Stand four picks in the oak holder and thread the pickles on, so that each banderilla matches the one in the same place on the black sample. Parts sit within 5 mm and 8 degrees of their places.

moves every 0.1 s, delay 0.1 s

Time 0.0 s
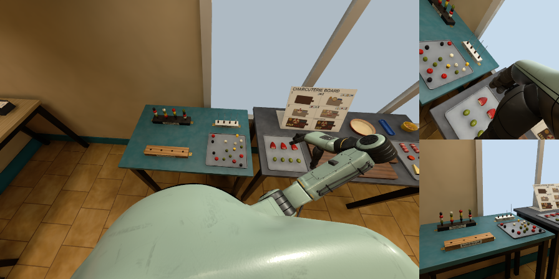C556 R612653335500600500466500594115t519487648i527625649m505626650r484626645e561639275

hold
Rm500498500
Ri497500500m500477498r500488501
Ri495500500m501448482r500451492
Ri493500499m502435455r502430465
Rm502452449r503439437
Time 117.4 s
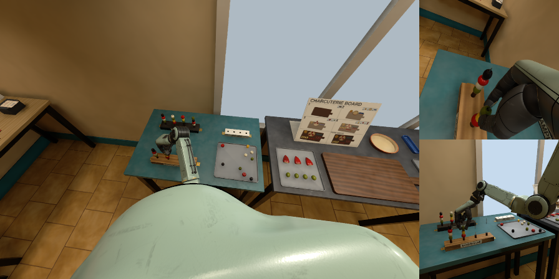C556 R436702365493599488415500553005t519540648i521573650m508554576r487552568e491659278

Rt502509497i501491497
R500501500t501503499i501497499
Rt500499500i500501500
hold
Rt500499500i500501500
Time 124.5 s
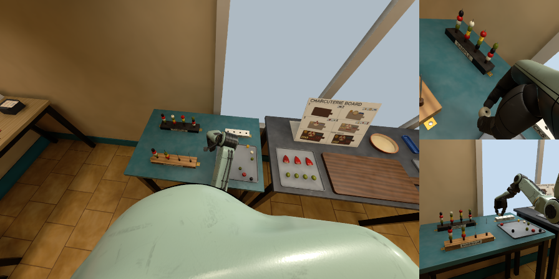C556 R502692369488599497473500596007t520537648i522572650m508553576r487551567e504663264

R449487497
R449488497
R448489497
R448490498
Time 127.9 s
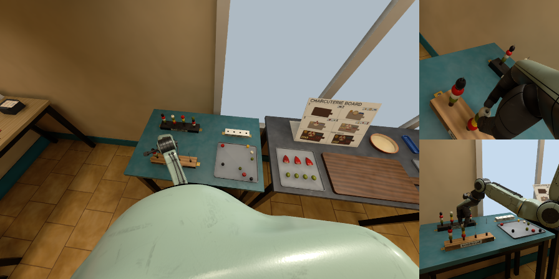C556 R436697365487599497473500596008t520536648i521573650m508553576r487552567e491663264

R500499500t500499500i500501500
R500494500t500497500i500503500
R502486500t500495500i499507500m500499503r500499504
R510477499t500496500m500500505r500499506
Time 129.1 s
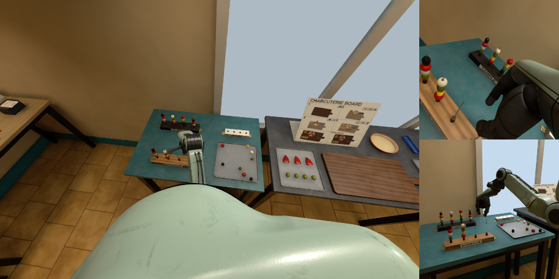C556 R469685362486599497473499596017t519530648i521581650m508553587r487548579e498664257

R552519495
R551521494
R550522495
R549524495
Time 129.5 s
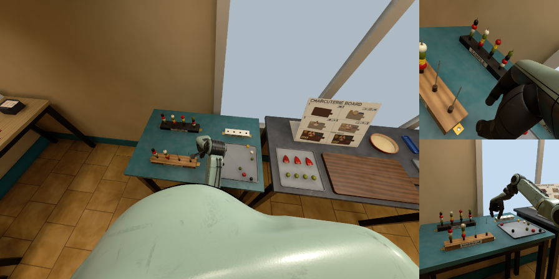C556 R493694359486599497473499596017t519530648i521581650m508552589r487548580e501664253

R548526495
R546528495
R544529496
R535529496
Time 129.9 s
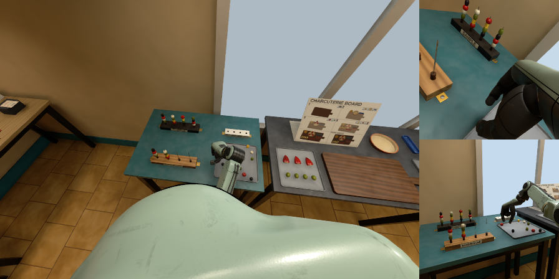C556 R514706357486599497473499596017t519530648i521581650m508552589r487548580e503664253

R525527497
R513520499
R505513500
R501507499
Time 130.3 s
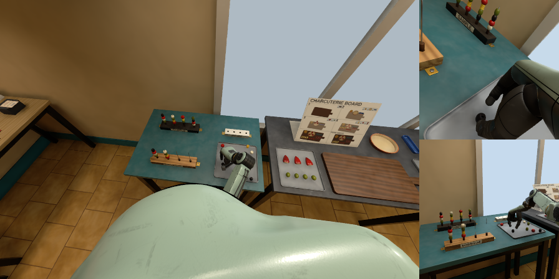C556 R526717356486599497473500596017t519530648i521581650m508552589r487548580e505664255

hold
hold
hold
R500507502
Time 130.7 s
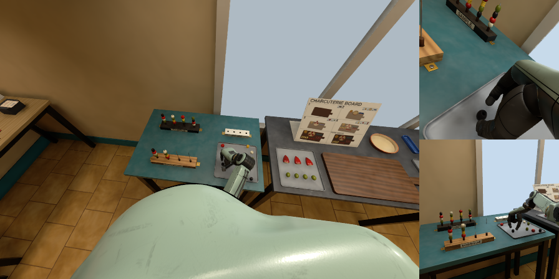C556 R526719356487599497473500596017t519530648i521581650m508552589r487548580e505664255

R499513503499500501500
R499513502
R500510501
R500506500
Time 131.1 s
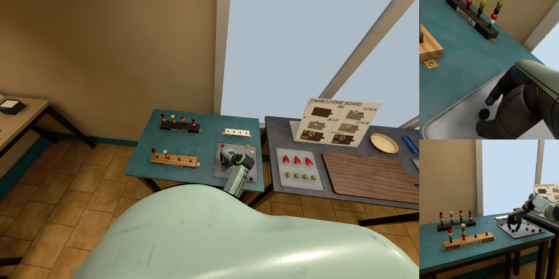C556 R526723356486599496473501596017t519530648i521581650m508552589r487548580e506664256

hold
hold
Rt500501500i500499500
R500501500t500504500i500496500
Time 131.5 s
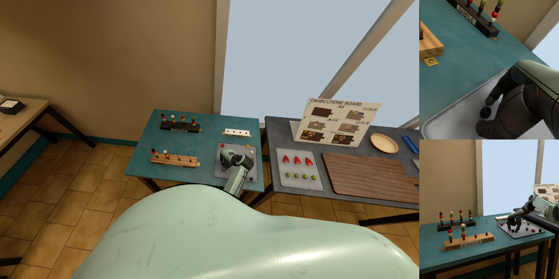C556 R526725357486599496473500596017t519530648i521581650m508552589r487548580e506664256

Rt500508500i500492500
Rt500510500i501490500
Rt500502500i500497500
R500499500t500503499i500496499m500500499r500500499
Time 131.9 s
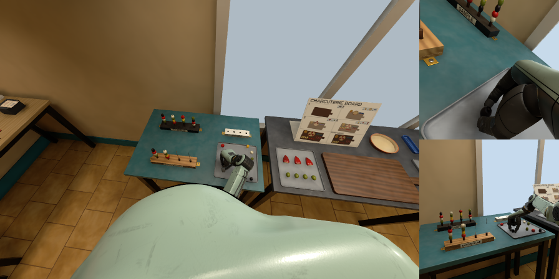C556 R526725357486599496473500596007t519537649i521574650m508552589r487548580e506664256

R500495500t501508497i501492497m500499496r500500496
R499488500t501512496i502489496
R493478500t501511497m500500496r500500496
R486470501i502489497m500500496r500500497
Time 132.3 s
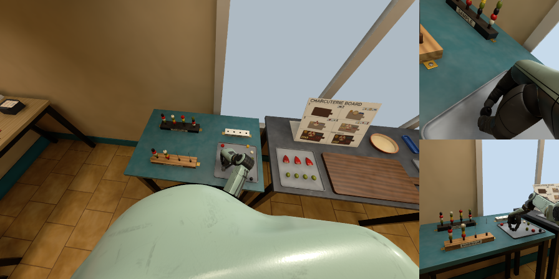C556 R526721356486599496473500596005t520538648i521573649m508552586r487548576e505664256

R477465503m500500496r500500497
R468464505t501511497m500500496r500500497
R462467505m500500496r500501497
R460471505
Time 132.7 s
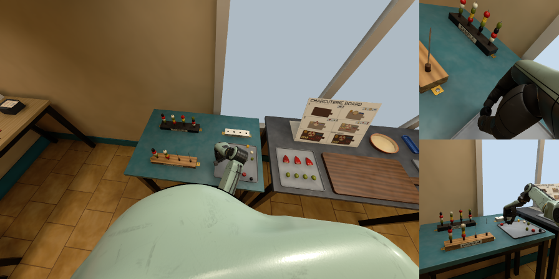C556 R514705358487599496473500596005t520538648i522573650m508552581r487548572e503664254

R458473505m500500496r500501497
R457474505
R457476505
R456478505m500502499r500501498
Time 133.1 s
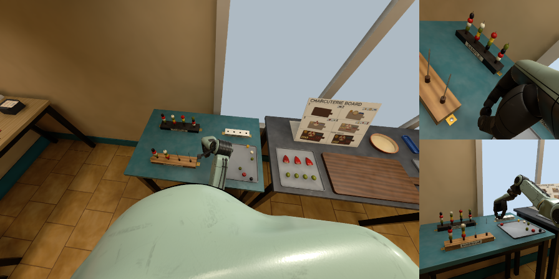C556 R495693360487599496473501596005t520538648i522573650m509552577r487550569e501664254

R454481505
R452484505
R452487504r499501499
R454492503
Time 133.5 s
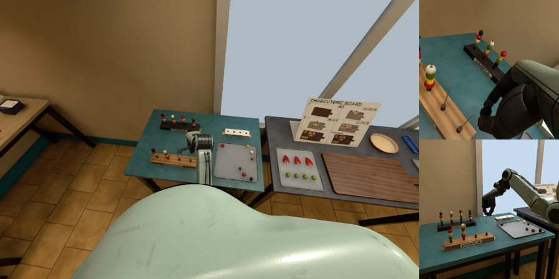C556 R474685363487599496473501596006t520538648i522573650m509554576r487550568e499664258

R461497503
R469501502
R480503501
R489504501
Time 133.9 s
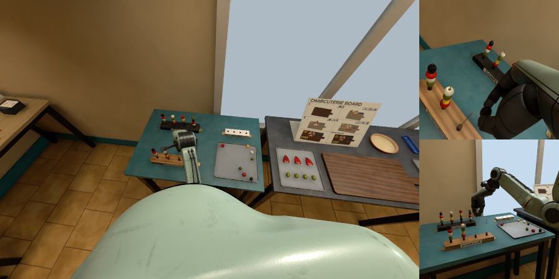C556 R458685363487599496473501596006t520538648i522573650m509554576r486551567e496663261

R496503500
R499500500
hold
hold
R498502499
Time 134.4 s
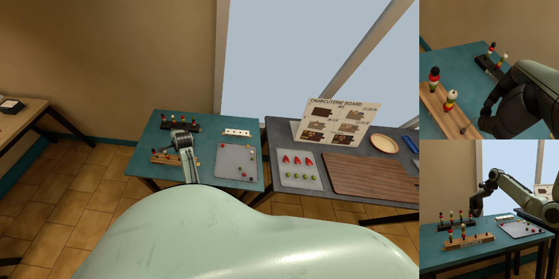C556 R456685364486599496473500596006t520538648i522573650m509554576r486551567e495663262

R496504497
R496504497
R497504498
R499507499
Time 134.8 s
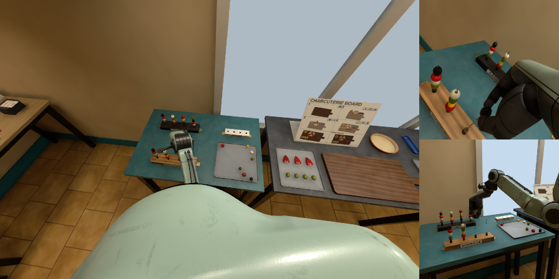C556 R455687363486599496473500596006t520538648i522573650m509554576r486551567e496663261

R500510499
R500515500
R500522500
R500531500
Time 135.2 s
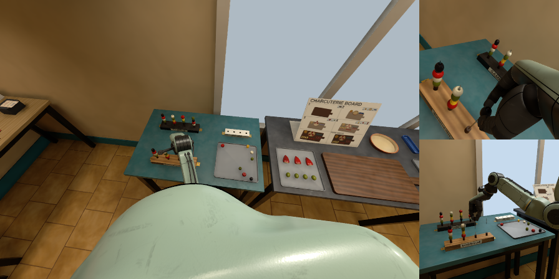C556 R454691363486599495473501596006t520538648i522573650m509554576r486551567e496664259

R500538500
R500537500
R500531500
R500520499
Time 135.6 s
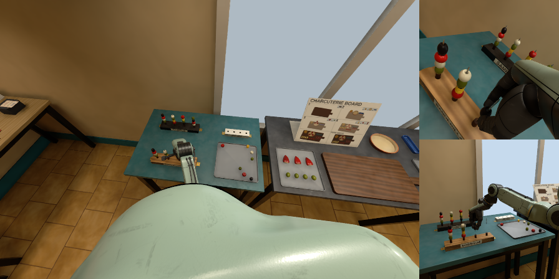C556 R454707363486599495473501596006t520538648i522573650m509554576r486551567e497664256

R501512499501500500500t502511498
hold
R500501500
R500500500
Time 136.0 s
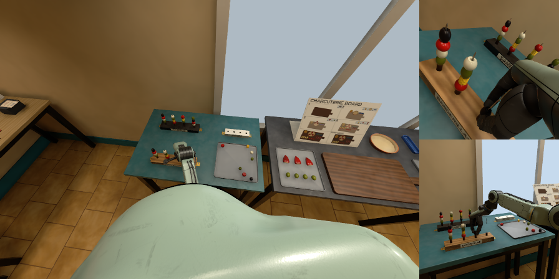C556 R455713363486599496473500596006t521539648i522573650m509554576r486551567e497664254

hold
hold
R500500500t500508498i501492498
R500501500t500503499i500497499
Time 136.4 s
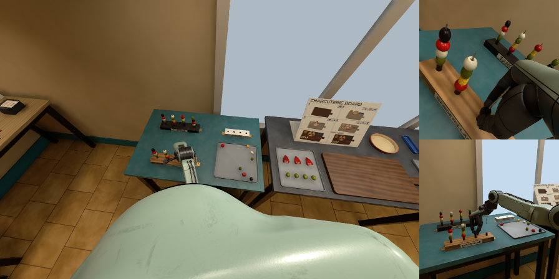C556 R455713363486599496473500596006t521539649i522573650m509554576r486551567e497664254

Rt500499500i500501500
hold
Rt500499500
R500499500t500499500i500501500
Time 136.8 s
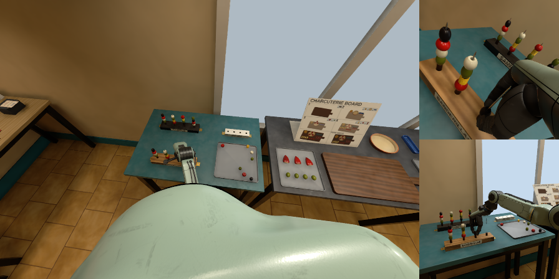C556 R455713363486599496473500596008t521537649i521575650m509554576r486551567e497664254

R500494500t500497500i500503500
R500487500t500493500i499507500m500499503r500499504
R500476500t499494500i499506500m500499504r500499506
R502466500m499500507r500499508
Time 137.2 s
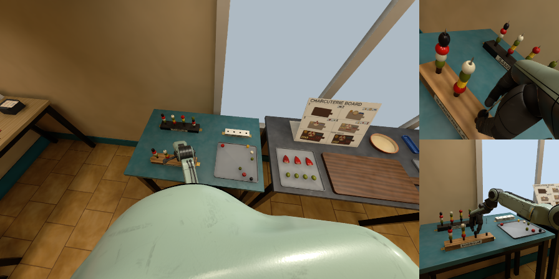C556 R455709362486599496473500596015t521533649i521579650m509554578r486551569e497664254

R512464498t499499500m499500507r501499507
R524467497m500501505r501499506
R536475495499499500500m500500503r501499504
R546483494499498500500m500500503
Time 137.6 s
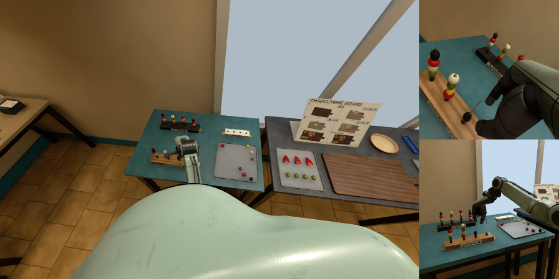C556 R462694362486599497473499596019t520530649i520582650m508554585r487549578e498664255

R550491495
R551497497500498500500m500500502
R552502499500498499500m500500502r500500501
R552505502499498499500
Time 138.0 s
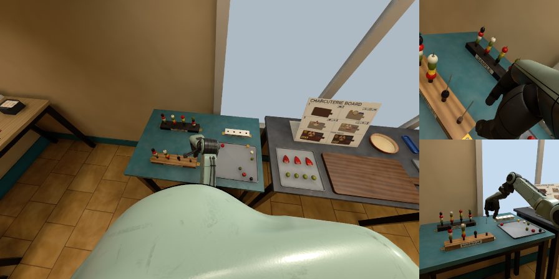C556 R484691360486599496470499595018t520530649i520582650m508553588r487549579e500664254

R551507504
R551508504500499499500m500499501
R551508504500498499500
R551508503
